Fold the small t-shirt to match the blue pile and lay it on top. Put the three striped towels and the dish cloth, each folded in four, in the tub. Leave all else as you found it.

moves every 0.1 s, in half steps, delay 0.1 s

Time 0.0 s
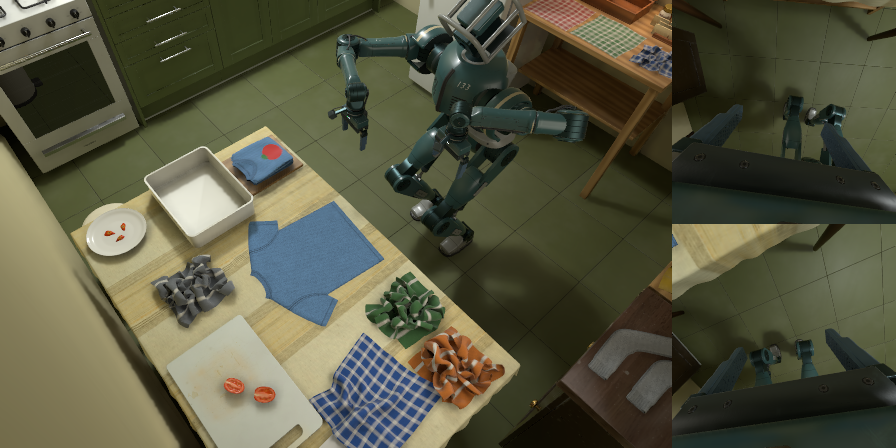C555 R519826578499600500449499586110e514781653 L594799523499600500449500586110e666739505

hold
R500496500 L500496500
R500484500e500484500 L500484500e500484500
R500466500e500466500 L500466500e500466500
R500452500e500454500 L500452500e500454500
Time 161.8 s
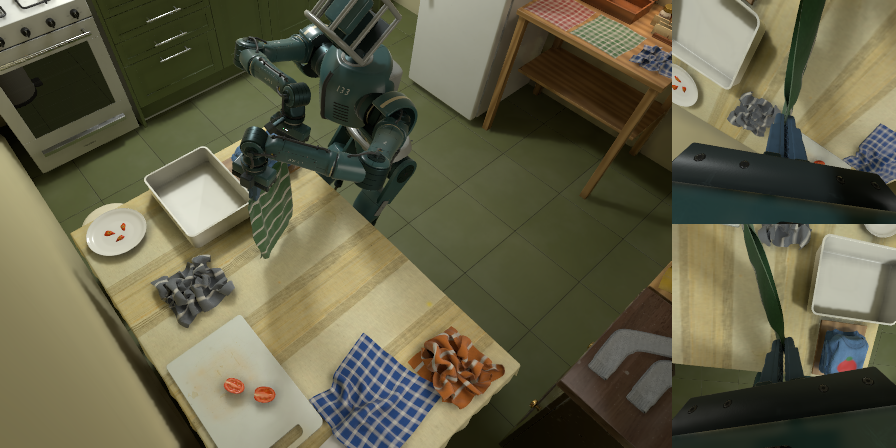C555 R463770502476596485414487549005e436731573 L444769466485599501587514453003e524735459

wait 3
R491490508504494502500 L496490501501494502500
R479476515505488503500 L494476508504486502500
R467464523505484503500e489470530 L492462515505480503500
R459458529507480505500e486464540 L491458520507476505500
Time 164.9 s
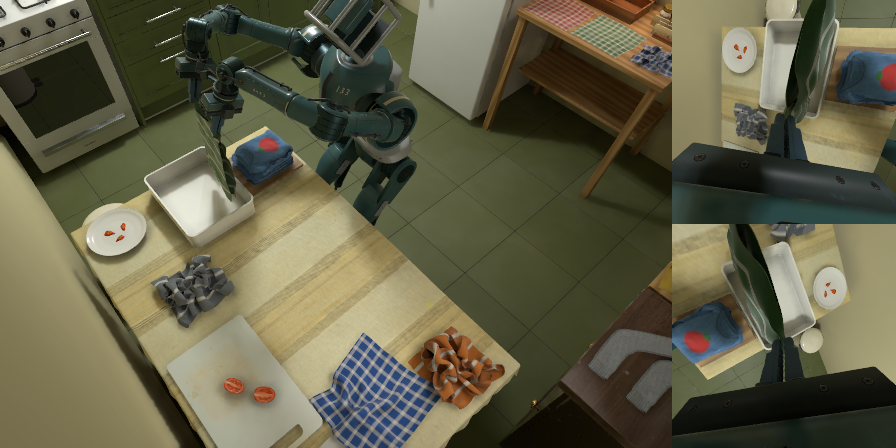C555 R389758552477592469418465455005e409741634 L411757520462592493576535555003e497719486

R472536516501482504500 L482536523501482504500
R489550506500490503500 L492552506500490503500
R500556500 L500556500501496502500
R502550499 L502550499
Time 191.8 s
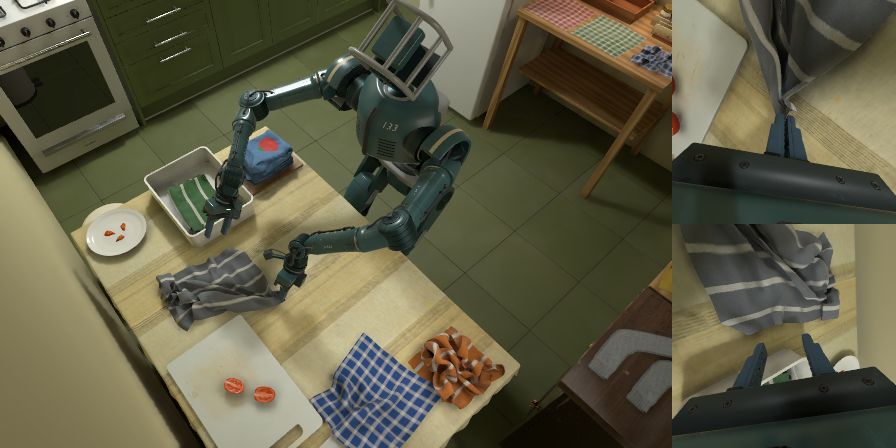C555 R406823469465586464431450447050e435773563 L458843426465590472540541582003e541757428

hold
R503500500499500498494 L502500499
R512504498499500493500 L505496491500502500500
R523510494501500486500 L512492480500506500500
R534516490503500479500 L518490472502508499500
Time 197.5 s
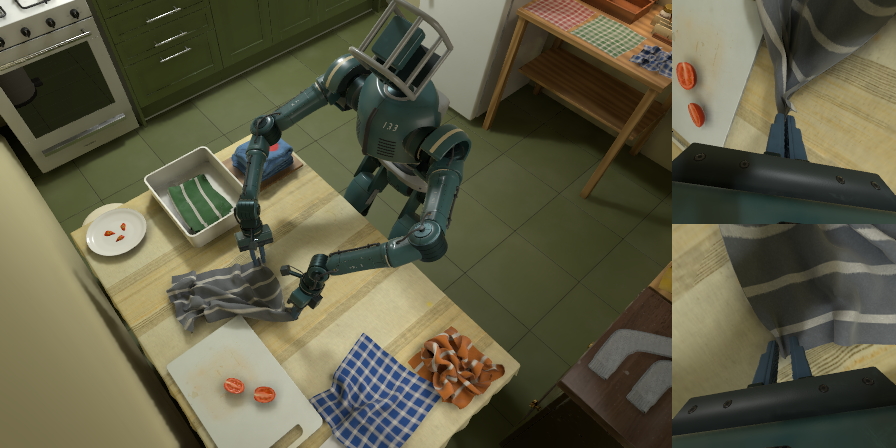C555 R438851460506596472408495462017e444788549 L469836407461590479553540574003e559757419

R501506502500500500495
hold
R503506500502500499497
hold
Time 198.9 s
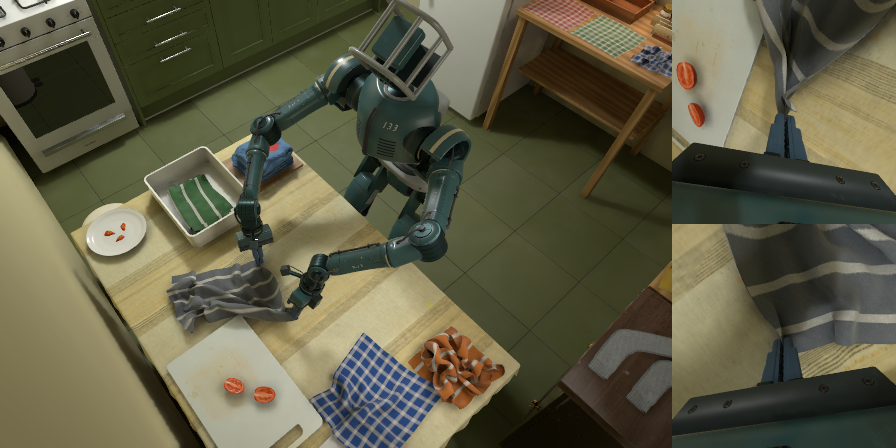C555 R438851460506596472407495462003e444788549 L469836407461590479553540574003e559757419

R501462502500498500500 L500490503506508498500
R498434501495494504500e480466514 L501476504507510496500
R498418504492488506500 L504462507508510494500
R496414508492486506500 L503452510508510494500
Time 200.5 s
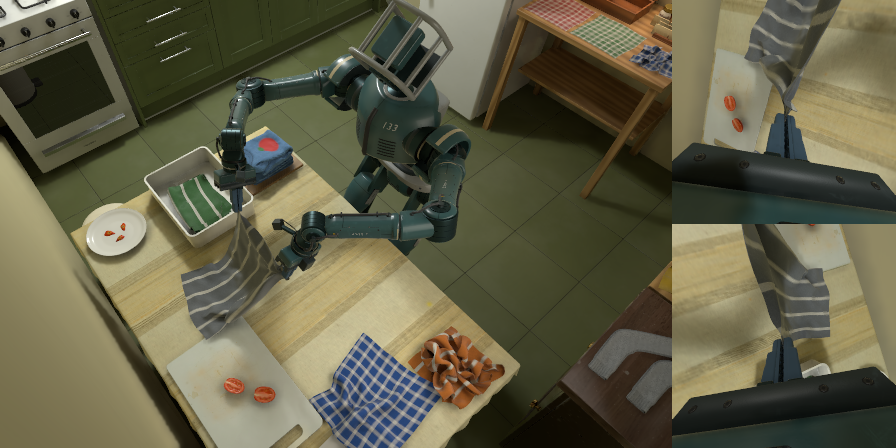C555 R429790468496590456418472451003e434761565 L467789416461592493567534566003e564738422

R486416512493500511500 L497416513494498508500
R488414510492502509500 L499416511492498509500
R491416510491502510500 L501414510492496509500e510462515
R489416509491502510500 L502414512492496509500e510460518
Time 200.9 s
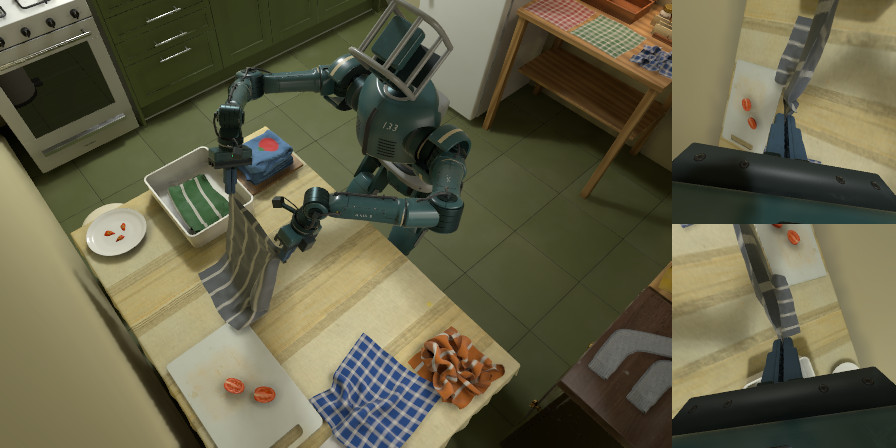C555 R426770471489586450420463454003e434754567 L466769419455588488564542565003e565732424

R489416506492502512500e505456503 L501414510492498509500e507464518
R490414501492504512500 L497414503492498509500
R488416495490504513500 L492416494491496510500
R479432487491504510500 L483432486491496510500
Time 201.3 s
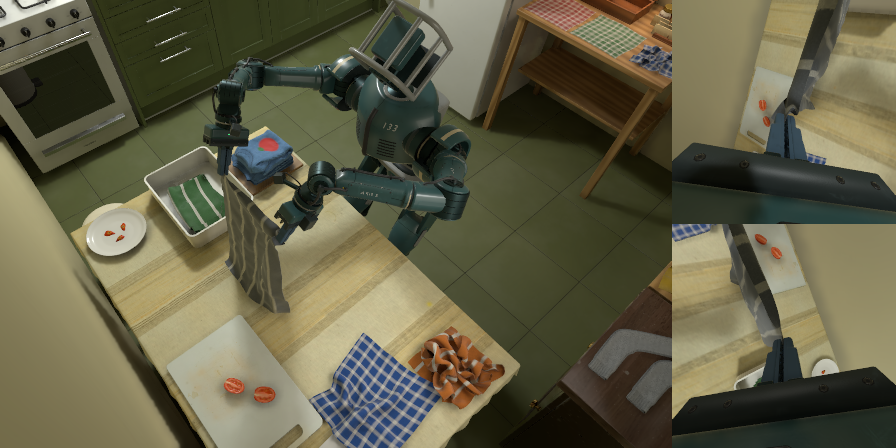C555 R424751472481581445422453458003e435745567 L466751420450584482559549564003e567724427

R472444479491506510500 L475444479491496510500
R475462479494504508500 L475462479492498509500
R484474484495502507500 L482474484495498507500
R491486492 L490486491497500503500
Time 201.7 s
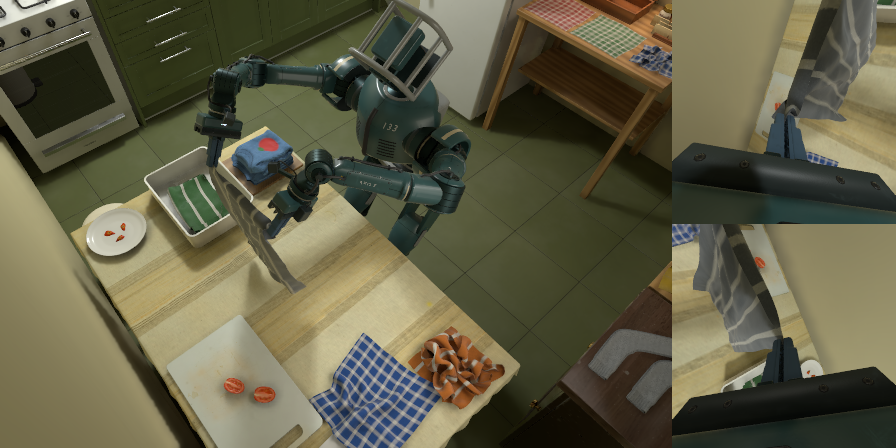C555 R419741468474577441425446463003e437740564 L462740417444580476554557562003e564721430

L496494495498500501500
hold
R500500500
hold
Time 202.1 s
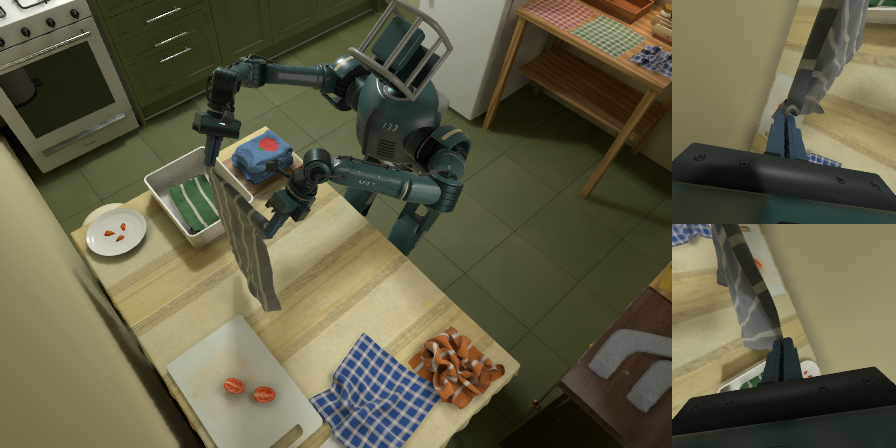C555 R418740467473576441425445463003e438739563 L461739416444579475554558561003e563721430

R500500500
hold
hold
hold
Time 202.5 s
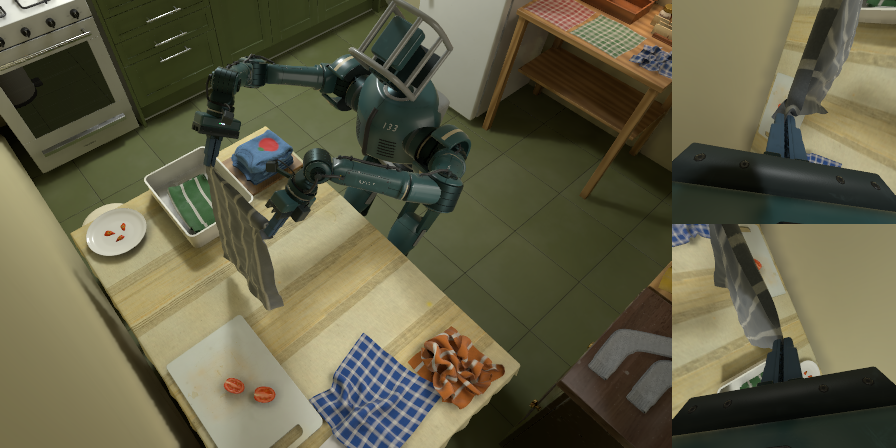C555 R418740467473576441425445463003e438739563 L461739416444579475554558561003e563721430

hold
hold
B497503499
B491510498
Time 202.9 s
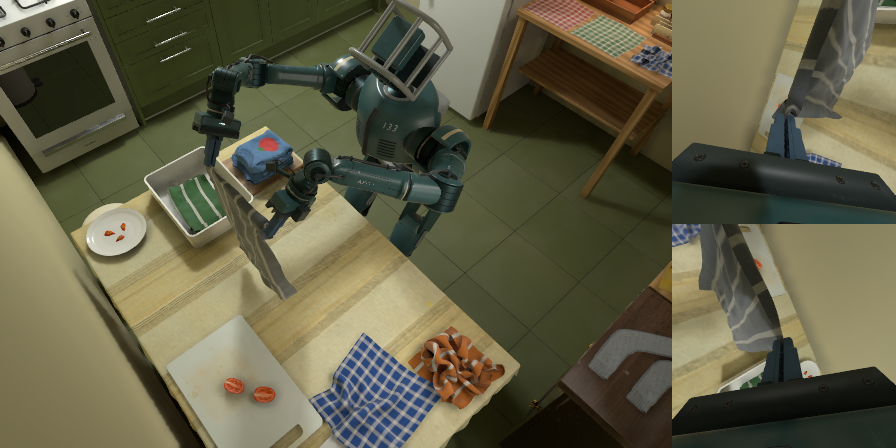C555 R418740467473576441425445463003e438739563 L461739416444579475554558561003e563721430

B484519496
B479526494
B477529493
B478527494
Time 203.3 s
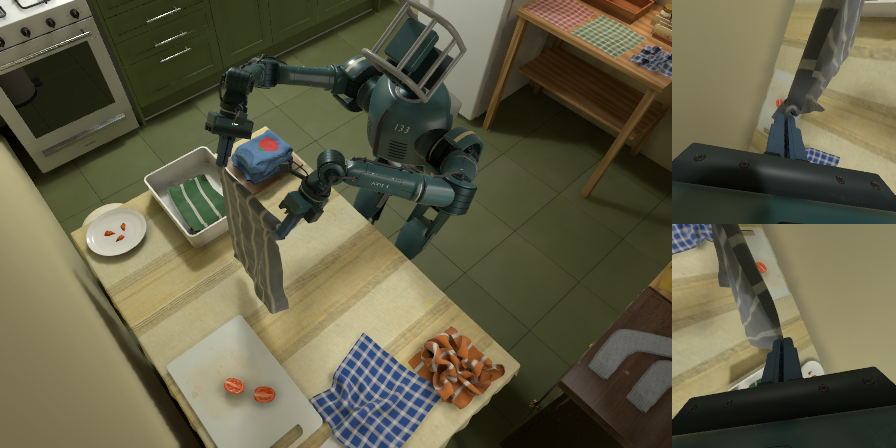C555 R428740467472576441425445464003e447739562 L470739415444579476555558561003e570721429

B483521496
B489513497
hold
hold
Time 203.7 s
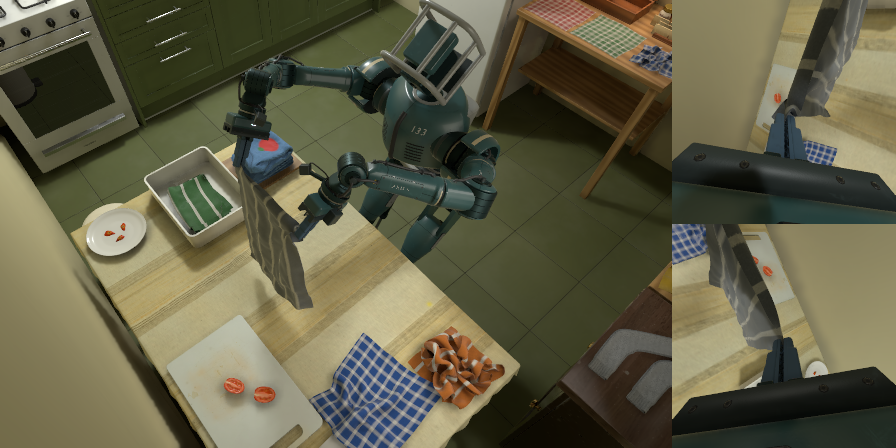C555 R438739466471576441424445465003e459739561 L479739414443579477555558560003e581721426

hold
hold
hold
hold
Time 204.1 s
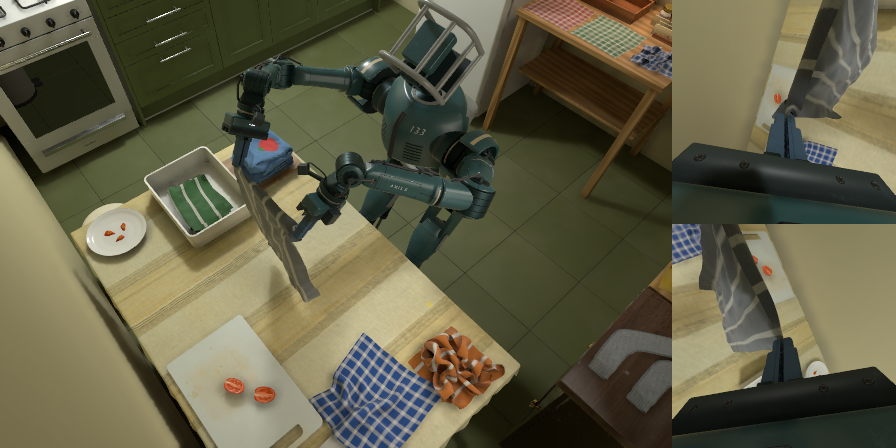C555 R437740467472576441424445465003e459739561 L478739414443579477555558560003e580721426

hold
hold
hold
hold
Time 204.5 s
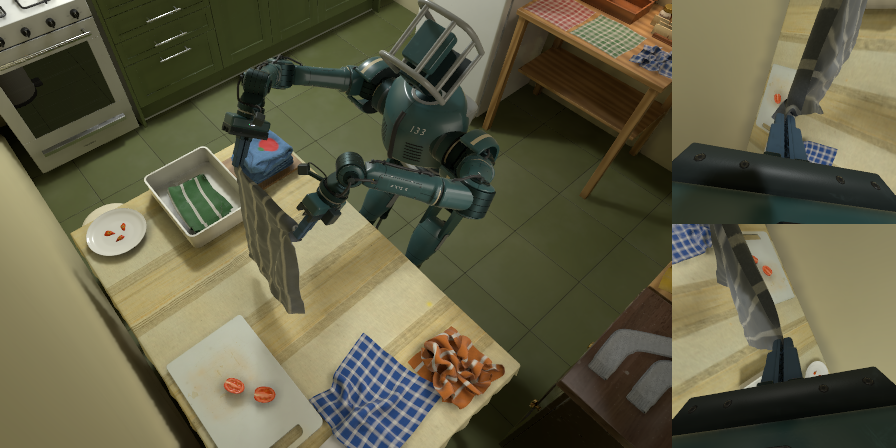C555 R437740467472576441424445465003e459739561 L478739414443579477555558560003e580721426

hold
hold
hold
hold
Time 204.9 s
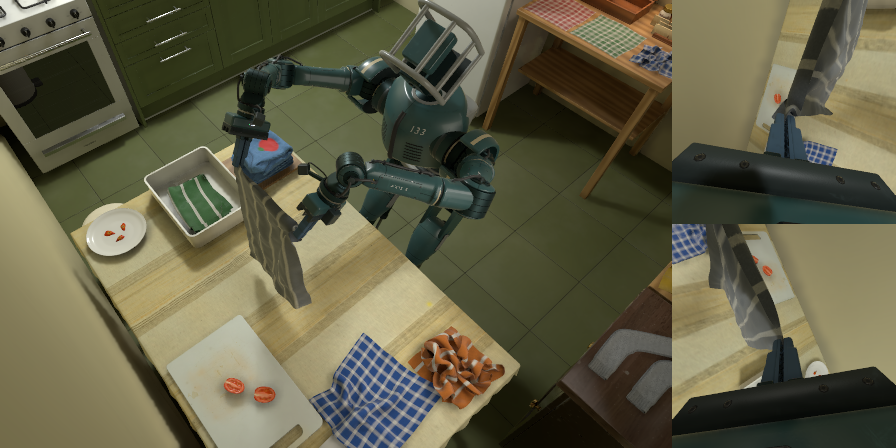C555 R437740467472576441424445465003e459739561 L478739414443579477555558560003e581721426

hold
hold
hold
hold
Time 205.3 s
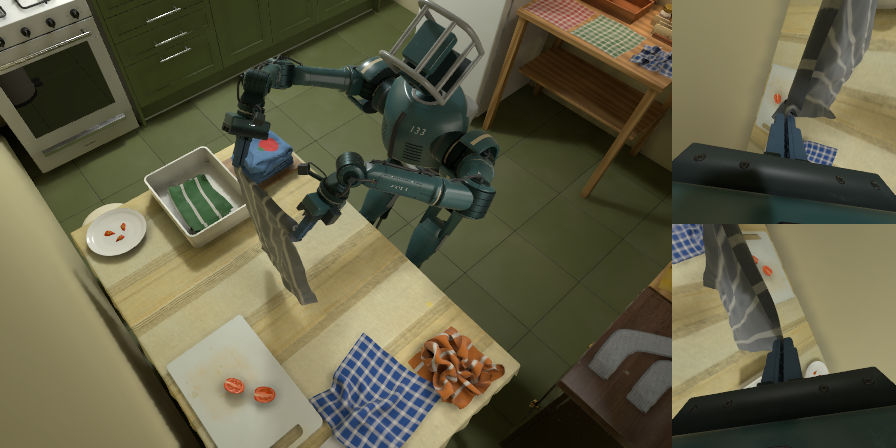C555 R437740467472576441424445465003e459739561 L478739414443579477555558560003e581721426

hold
hold
hold
hold
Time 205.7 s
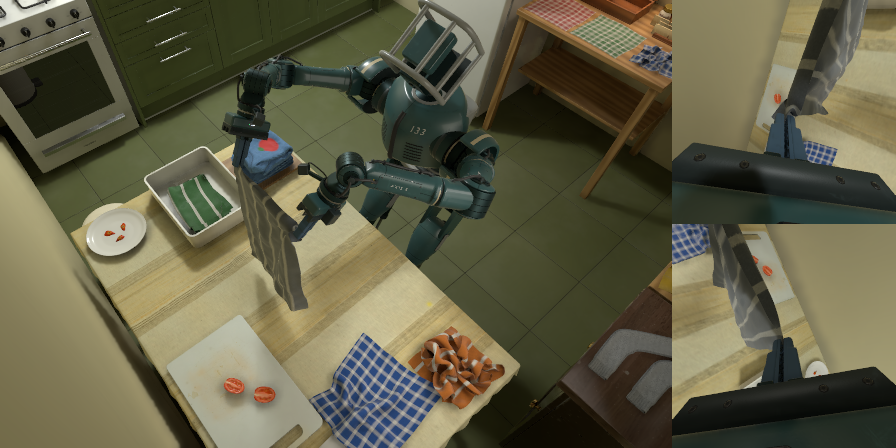C555 R437740467472576441424445465003e459739561 L478739414443579477555558560003e581721426

hold
hold
hold
hold
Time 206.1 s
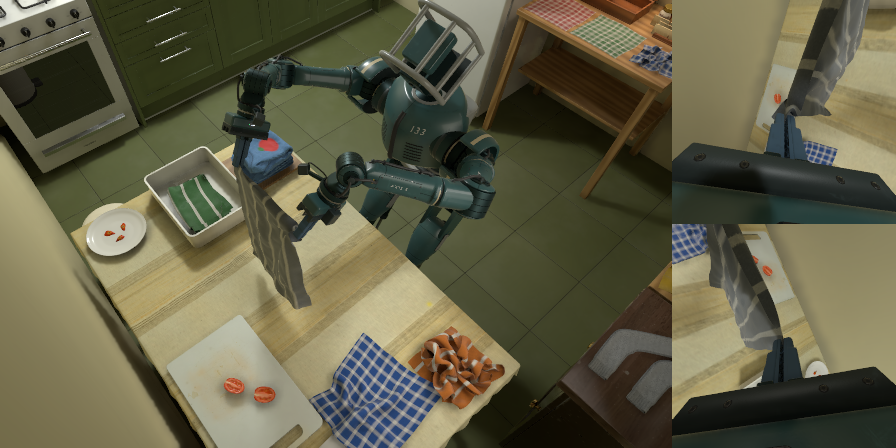C555 R437740467472576441424445465003e459739561 L478739414443579477555558560003e581721426

hold
hold
hold
hold
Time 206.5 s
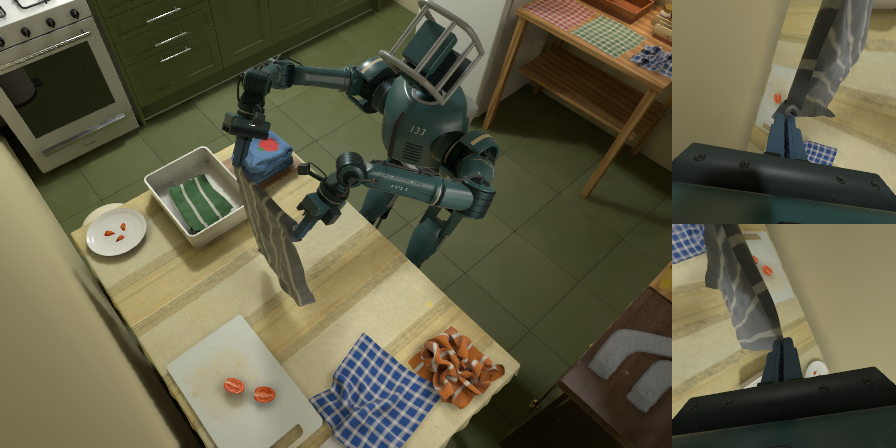C555 R437740467472576441424445465003e459739561 L478739414443579477555558560003e581721426

hold
hold
hold
hold
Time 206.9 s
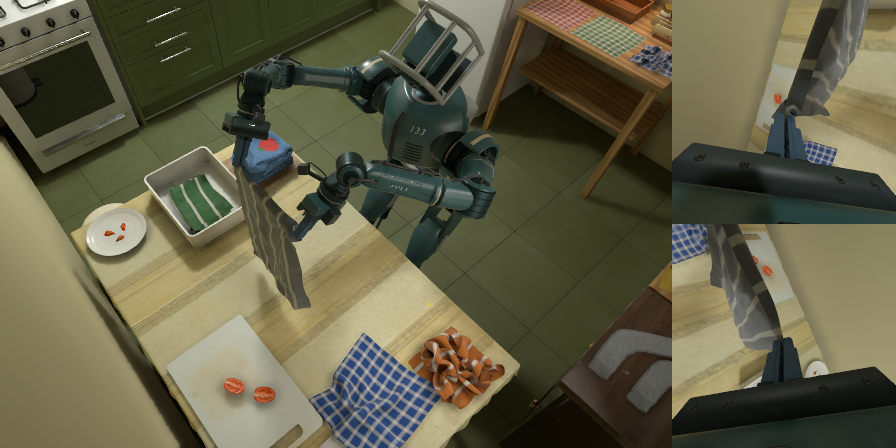C555 R437740467472576441424445465003e459739561 L478739414443579477555558560003e581721426

hold
hold
hold
hold
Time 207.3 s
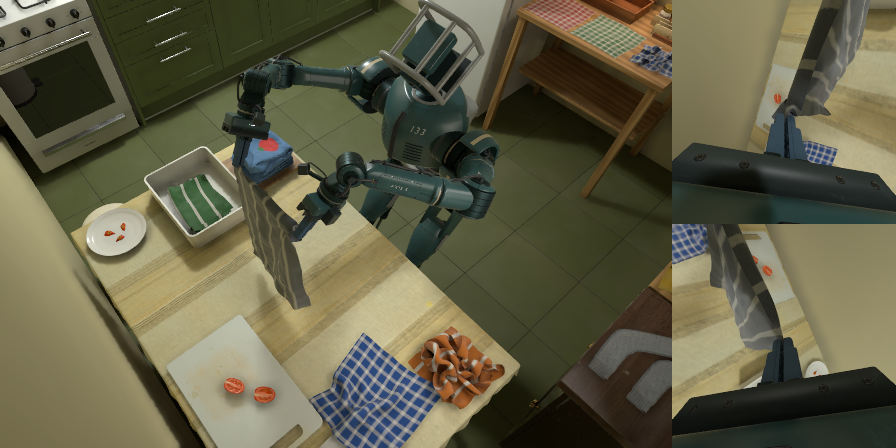C555 R437740467472576441424445465003e459739561 L478739414443579477555558560003e581721426

hold
hold
hold
hold
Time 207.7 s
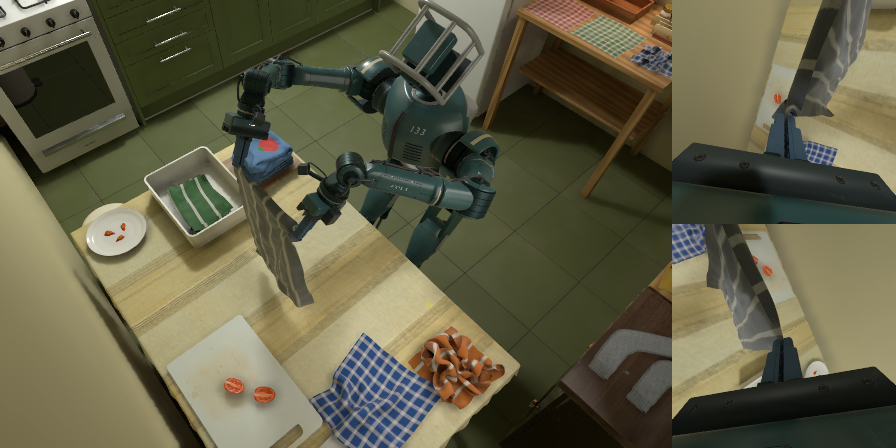C555 R437740467472576441424445465003e459739561 L478739414443579477555558560003e581721426

hold
hold
hold
hold
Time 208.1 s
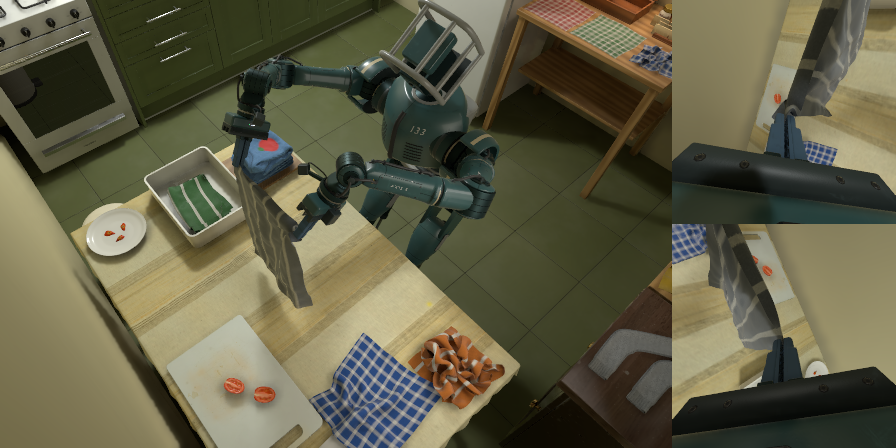C555 R437740467472576441424445465003e459739561 L478739414443579477555558560003e581721426

hold
hold
hold
hold
R496518498 L497518497
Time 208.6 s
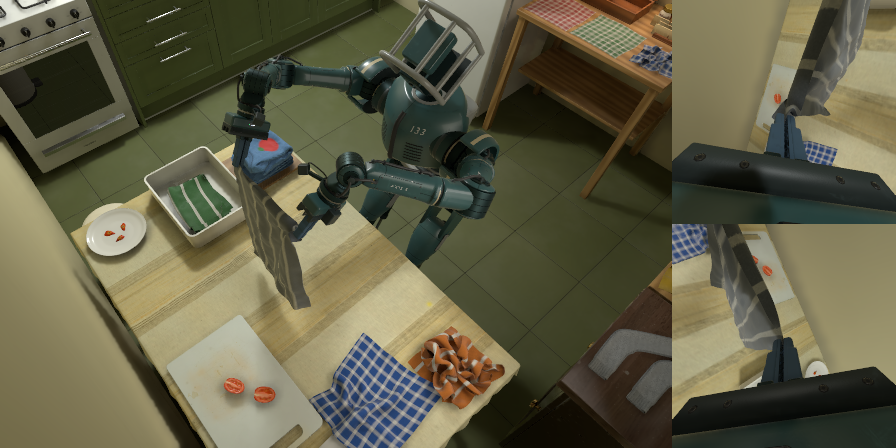C555 R437740467472576441424445465003e459739561 L478739414443579477555558560003e581721426

R493538495 L495538494
R496560498502500499500 L497560497502500499500
R505568506503498495500 L508568506503502495500
R524560522505496493500 L527560519506502492500
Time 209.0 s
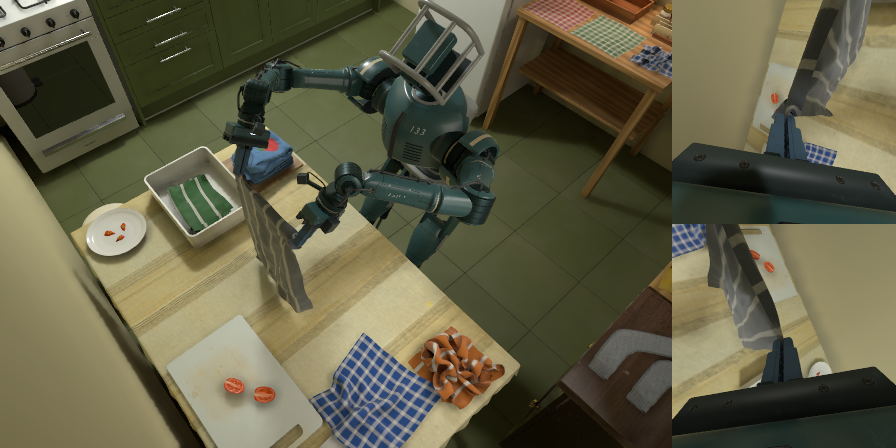C555 R436749466472577442424446465003e457744563 L478748414444579477556557560003e581724424

R542546535508496491500 L544546534508502491500e532506489
R556528545508496491500 L554528543508502491500e540498492
R559518549508496491500 L559518549508504491500e540498492
R559518549508496491500 L561516548508504488500e539500494
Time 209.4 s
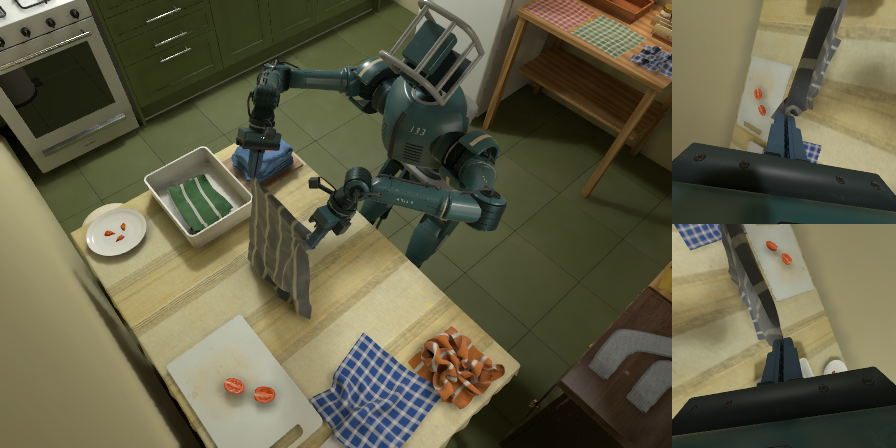C555 R445758474479581445422452460003e455749569 L487757421448584482560550562003e587726421

R559522549509494490500 L561520548508504488500e536502493
R559524549509494490500 L561524548508502488500e535504495
R558526548511496488500 L558526548511502488500e532506494
R558528548511496488500 L558530548511504488500e532508494
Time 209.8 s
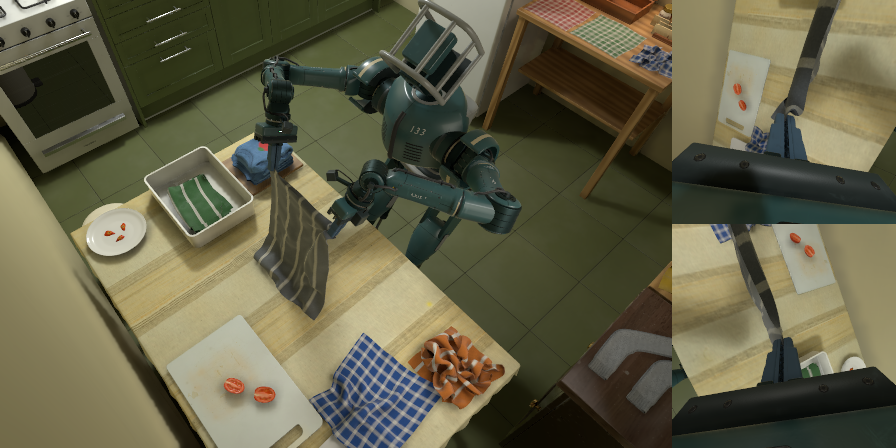C555 R458762484487585449420460455003e454751577 L500761431455589488565542563003e596726420

R557530546511494488500 L557530546511504488500
R557532546508494488500e500510531 L557530546510504487500
R557536546508494488500e502508530 L557534546510504487500
R556538545509494490500 L556536545508502488500
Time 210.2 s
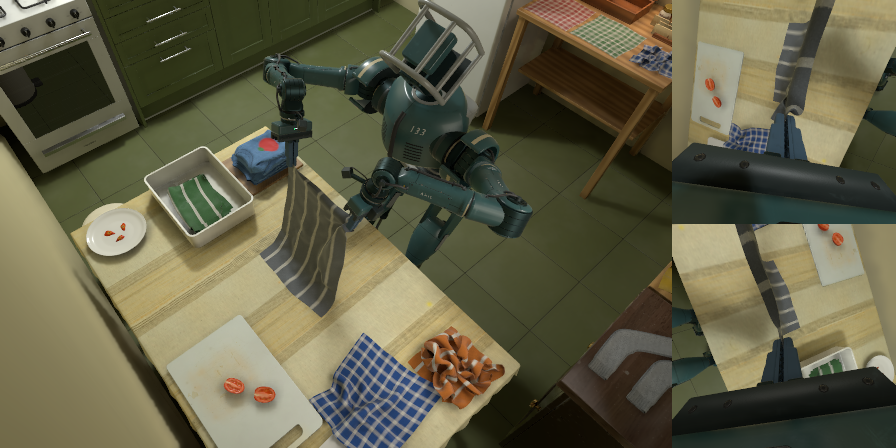C555 R469768493495589454419469450003e454753583 L511767440462592495570532564003e602728418

R554538543511494488500 L554538543508502488500
R554540543510494487500 L554540543511504488500
R551542543508494488500 L554544543511504488500
R550544542509496490500 L550544542511504488500e519512497
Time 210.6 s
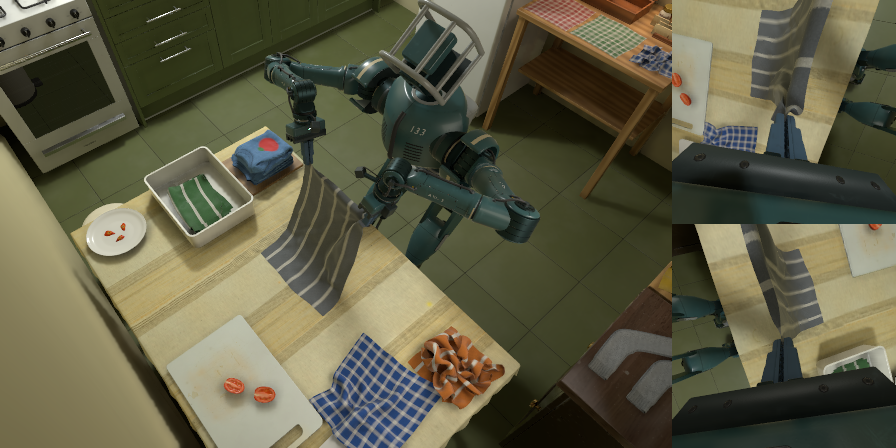C555 R482778503505592460419481444003e454756589 L524777450471596503574521564003e608732417

R549546540511494488500 L550546542510504487500
R549550540511494488500 L549548540510504487500
R548552538511494485500 L548550538511504485500
R546552537511494485500 L548552538511504485500
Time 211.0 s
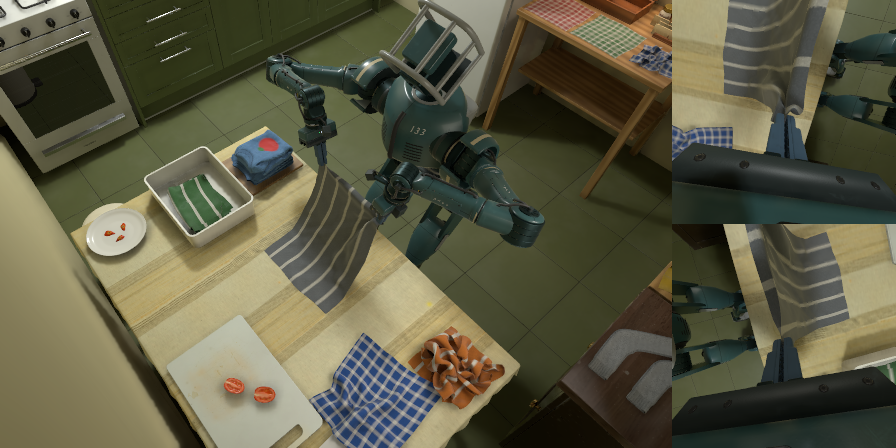C555 R493788512514593468420491440003e455761593 L535787459480597511577509563003e611735416

R545552535511492485500 L545552535511504485500
R540548532509494490500 L538548531511502488500e503514497
R532542526508496491500 L533542527509502490500
R524532519506496492500 L524532519506502492500
